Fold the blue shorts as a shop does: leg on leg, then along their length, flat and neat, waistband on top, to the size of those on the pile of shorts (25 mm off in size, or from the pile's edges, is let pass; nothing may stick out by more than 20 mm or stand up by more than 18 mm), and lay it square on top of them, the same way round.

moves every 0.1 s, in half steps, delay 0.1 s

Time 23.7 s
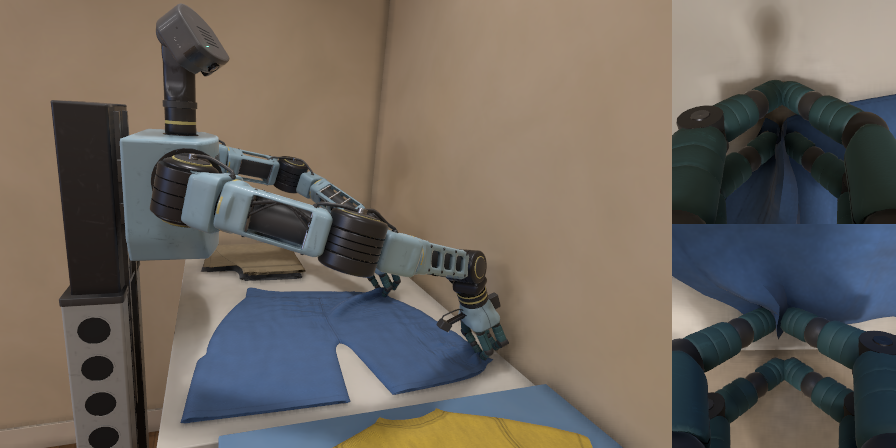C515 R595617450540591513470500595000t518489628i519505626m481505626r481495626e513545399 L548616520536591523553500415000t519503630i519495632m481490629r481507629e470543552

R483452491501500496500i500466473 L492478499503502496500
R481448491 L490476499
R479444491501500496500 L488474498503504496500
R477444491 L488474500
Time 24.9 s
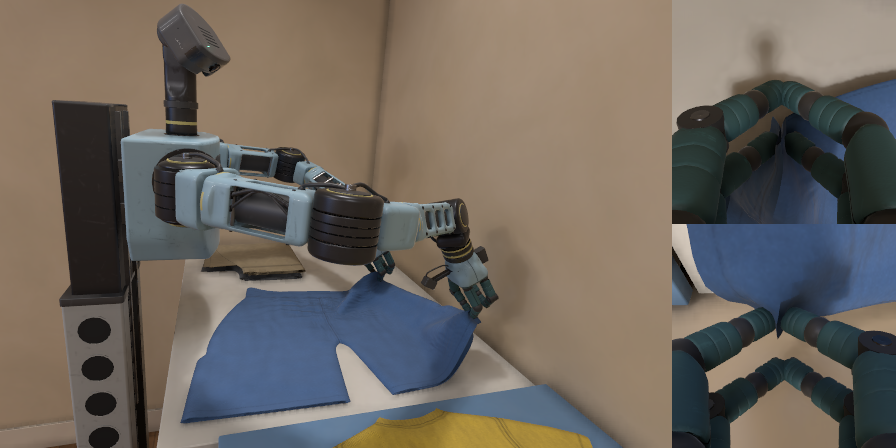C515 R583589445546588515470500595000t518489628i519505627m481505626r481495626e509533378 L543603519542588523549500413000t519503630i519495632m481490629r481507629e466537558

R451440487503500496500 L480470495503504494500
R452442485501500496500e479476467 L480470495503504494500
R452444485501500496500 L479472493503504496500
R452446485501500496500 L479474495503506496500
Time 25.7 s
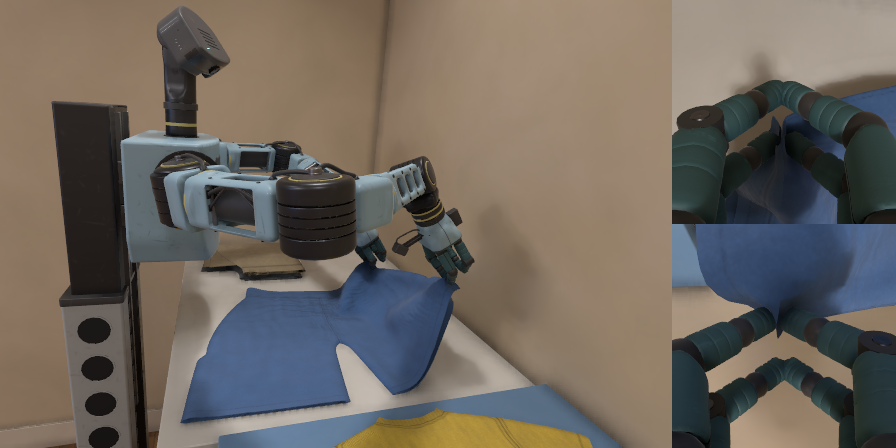C515 R567569440551584516470500595000t518489628i519505627m481505626r481495626e500526365 L536594517549584523543500410000t519503630i519495632m481490629r481507629e463533563

R455458487 L480480495503504496500
R459462488500500498500 L480482495501504496500
R461464488500500498500 L482482495501504496500
R463468491500500498500 L484484496501504496500
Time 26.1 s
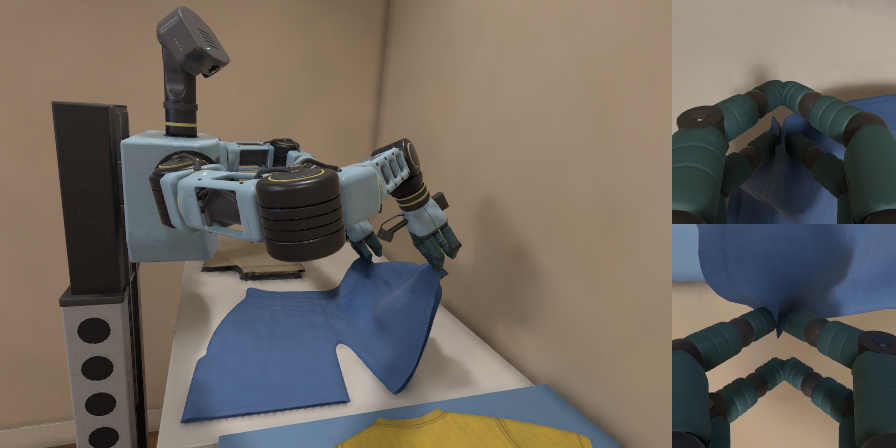C515 R560561437553583517470500595000t518489628i519505627m481505626r481495626e496525360 L533590515551583523541500409000t519503630i519495632m481490629r481507629e462531565

R467472491501500496500 L484486496
R477482495500500498500 L488490498502502498500
hold
R494496499
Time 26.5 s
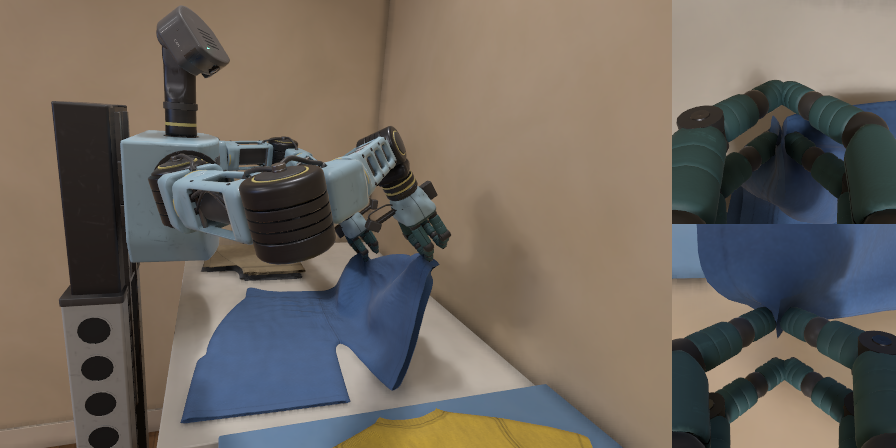C515 R554557436555582517470500595000t518489628i519505627m481505626r481495626e493525357 L531588515553582522539500408000t519503630i519495632m481490629r481507629e461530566

hold
hold
hold
hold
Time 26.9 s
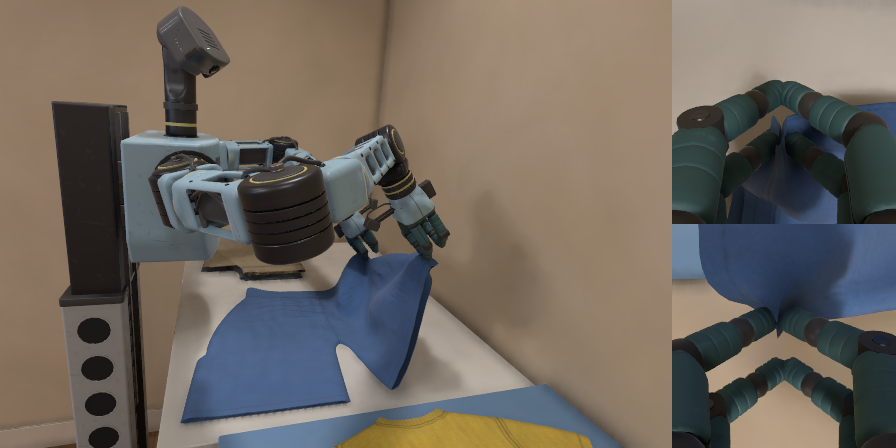C515 R554556435555582517470500595000t518489628i519505627m481505626r481495626e493525357 L531588515553582522539500408000t519503630i519495632m481490629r481507629e461530566

R498498502
hold
hold
hold
hold
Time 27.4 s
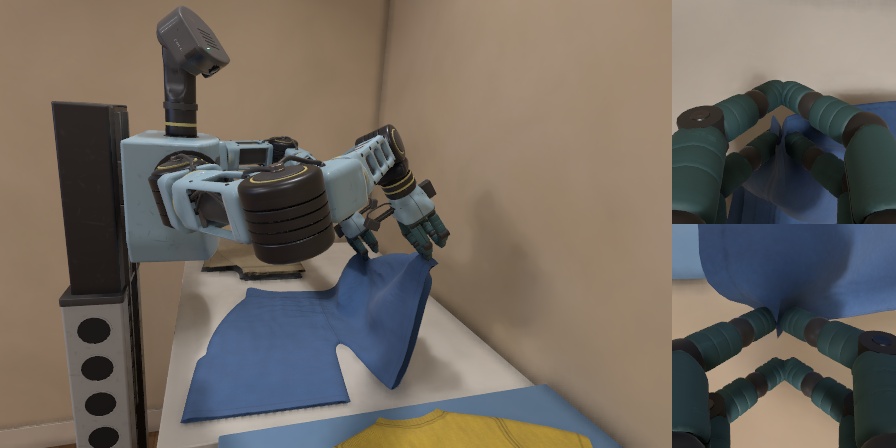C515 R554556436555582517470500595000t518489628i519505627m481505626r481495626e493525357 L531588515553582522539500408000t519503630i519495632m481490629r481507629e461530566

hold
B499500500
B492500500
B480500500
B466500500
B454500499
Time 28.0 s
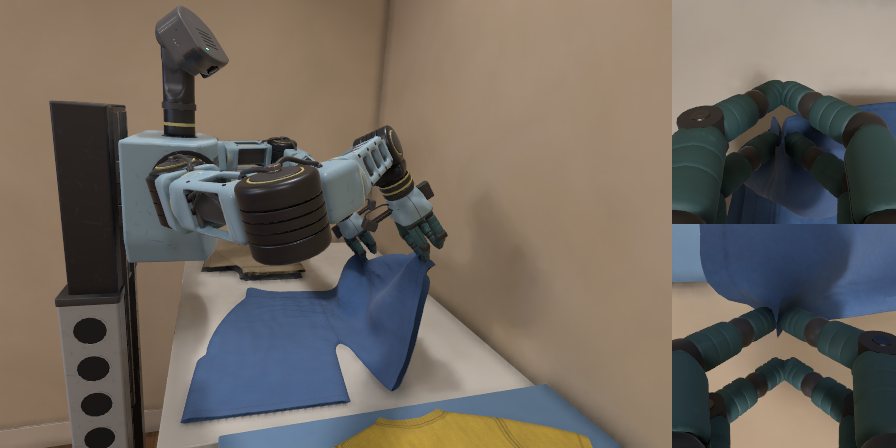C515 R553557435554582517470500595000t518489628i519505627m481505626r481495626e489525356 L530588514553582522539500408000t519503630i519495632m481490629r481507629e457530565

B445500499
B439500499
B437500500
B439500500
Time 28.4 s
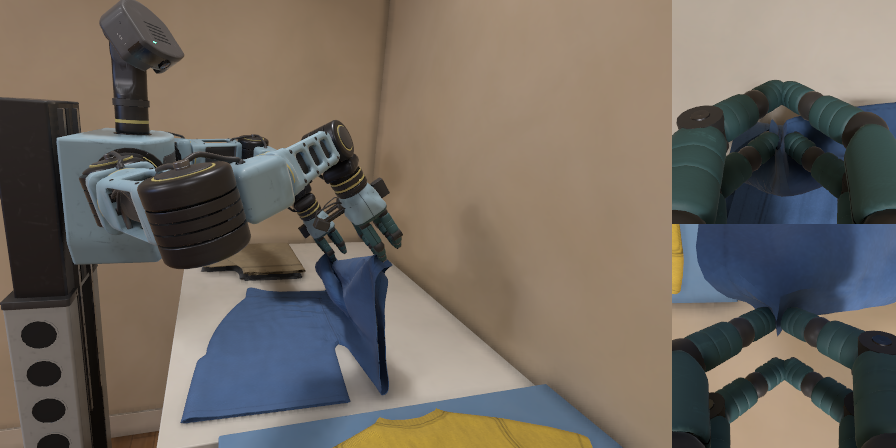C515 R528556427555582517470500596000t518489628i519505627m481505626r481495626e467525349 L506587506553581522538500408000t519503630i519495632m481490629r481507629e436530558

B443500499
B450500499
B460500500
B472500500
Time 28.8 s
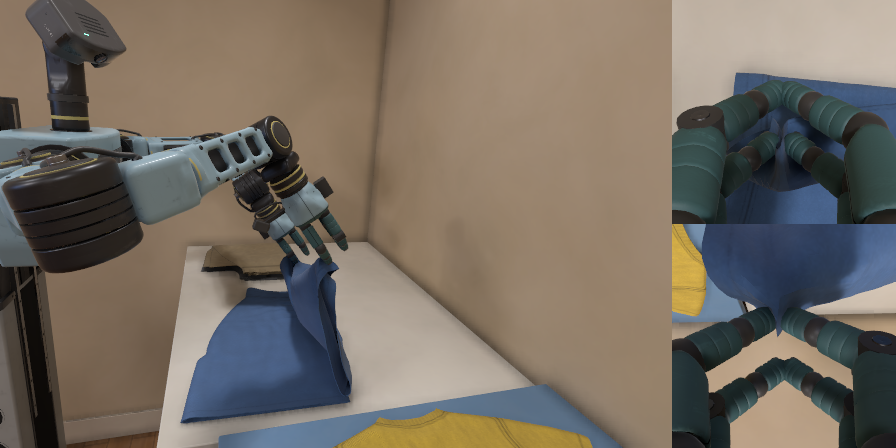C515 R505556419555582517471500596000t518489628i519505627m481505626r481495626e444525341 L482587498554581522538500408000t519503630i519495632m481490629r481507629e413530550

B485500500
hold
hold
hold
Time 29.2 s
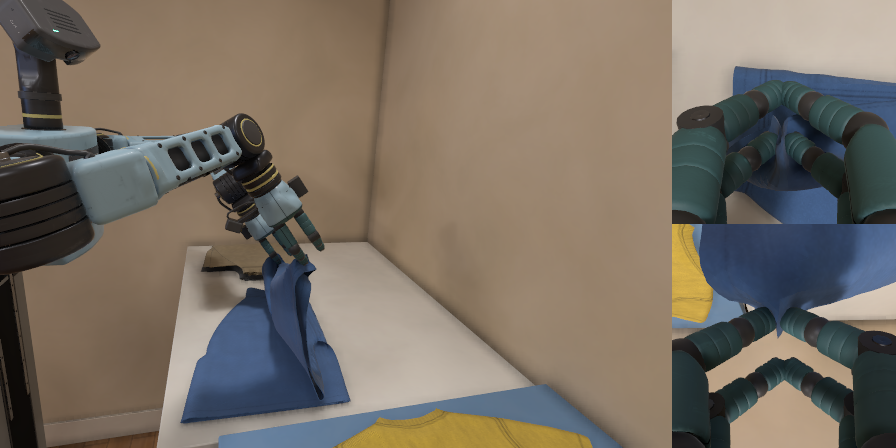C515 R497556417555582517471500596000t518489628i519505627m481505626r481495626e437525339 L475587496554581522538500408000t519503630i519495632m481490629r481507629e405530547

hold
hold
hold
hold
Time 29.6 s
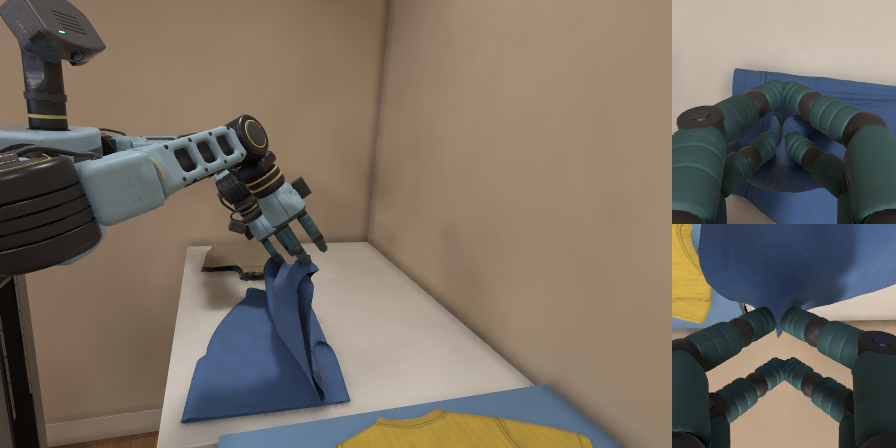C515 R498556417555582517470500596000t518489628i519505627m481505626r481495626e437525339 L475587496553582522538500408000t519503630i519495632m481490629r481507629e405530548

hold
hold
hold
hold
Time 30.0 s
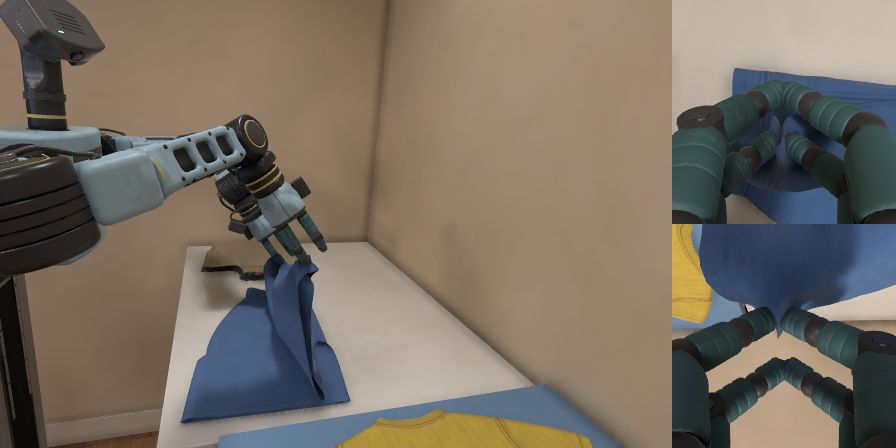C515 R498557417555582517471500596000t518489628i519505627m481505626r481495626e437525339 L475588496553582522538500408000t519503630i519495632m481490629r481507629e405530548

hold
hold
hold
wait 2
R507496505 L507496505
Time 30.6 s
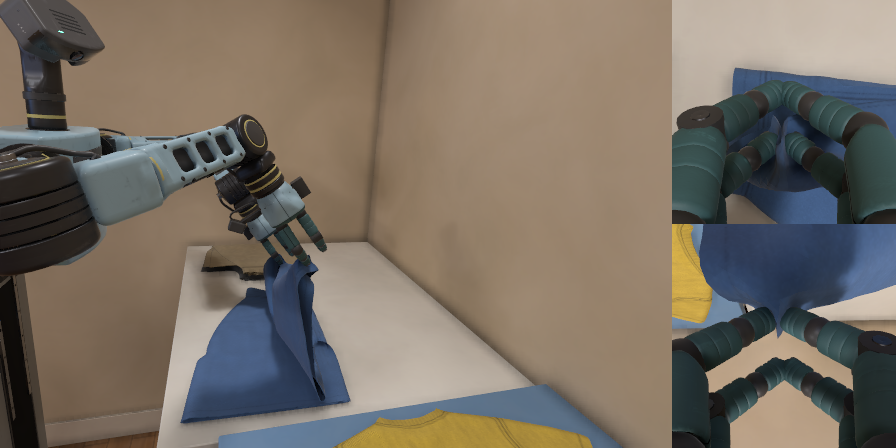C515 R498556417555582517471500596000t518489628i519505627m481505626r481495626e437525339 L475588496553582522538500408000t519503630i519495632m481490629r481507629e405530548

R517494509 L517492509
R529490512 L527490510
R533490511500500498500 L531490512
R536488513 L534488513500500498500
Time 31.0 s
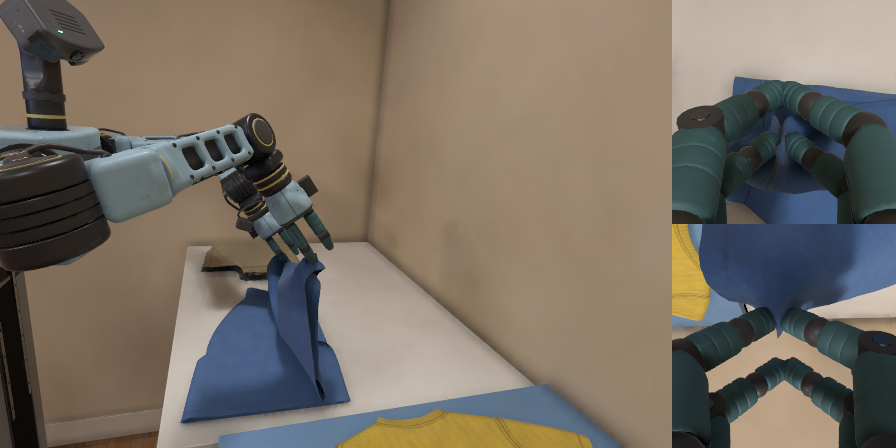C515 R501556418555582517471500596000t518489628i519505627m481505626r481495626e438524341 L479587497553582522538500408000t519503630i519495632m481490629r481507629e406529547

R538488514 L536488513
R542488516 L540486514
R544490516500500498500 L542488516
R546492517 L544488516
